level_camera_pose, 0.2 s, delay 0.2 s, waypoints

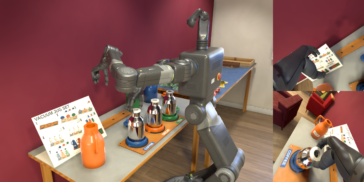R -18 574 1310, 0 100 0, -77 0 -63, 52, tips 15 12 124, 24 79 126, 7 79 126, -10 42 57, -22 42 52. L -223 409 1355, 0 100 1, 81 1 -58, 67, tips 15 -6 124, 24 -88 125, 6 -88 125, -10 -41 66, -22 -39 60. Base. Camera 811, -1 33 94, 100 2 0
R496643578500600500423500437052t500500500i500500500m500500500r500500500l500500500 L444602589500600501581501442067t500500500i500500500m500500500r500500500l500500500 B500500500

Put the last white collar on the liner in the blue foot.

R496646578501600500423501437049t500499500i500499500m500499500 L444602589500600501581501442068t500501500r500500499 B500501500
